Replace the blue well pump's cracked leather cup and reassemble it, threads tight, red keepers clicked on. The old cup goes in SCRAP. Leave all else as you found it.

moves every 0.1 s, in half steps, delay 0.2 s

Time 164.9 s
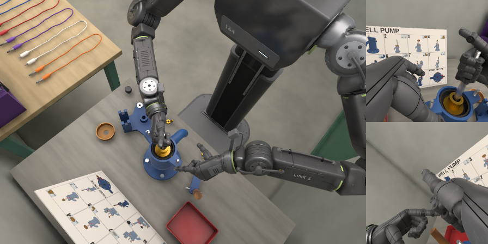C567 R513666303581498442442499419000t555580566i519539546m504537543r489536541l476532546e480666421 L521678298446567551569500573060t513511603i513411604m505464562r492467556l482467550e634640280

R501466506
R501468506
R499470506
R499470506
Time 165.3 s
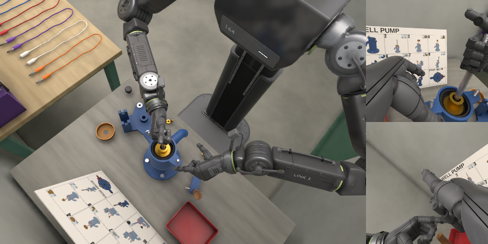C567 R513660303581498442442499419000t555580566i519539546m504537543r489536541l476532546e474661420 L521678298446567551569500573060t513511603i513411604m505464562r492467556l482467550e634640280

R501470506
R501468506 L501498504
R503470507
R503474507
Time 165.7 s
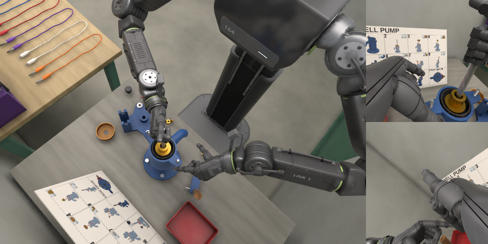C567 R512656303581497442442499419000t555580566i519539546m504537543r489536541l476532546e471657420 L521678298446567551569500573060t513511603i513411604m505464562r492467556l482467550e634640280

R503480505
hold
R501496504
R501504504
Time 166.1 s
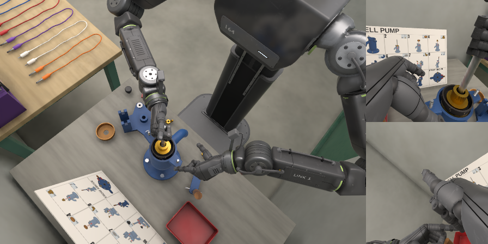C567 R513652303581497442442499419000t555580566i519539546m504537543r489536541l476532546e468654419 L521678298446567551569500573060t513511603i513411604m505464562r492467556l482467550e634640280

R501510506
R501514506
R501514506
R501516506
